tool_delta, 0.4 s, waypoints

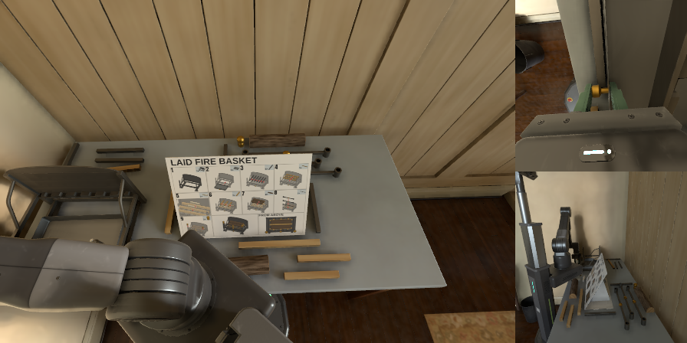R -582 778 126, 2 100 0, -4 0 100, 31. Base. Camera 810, 0 83 55, 100 0 0

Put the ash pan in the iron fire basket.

R500502501500500500515 B500500500
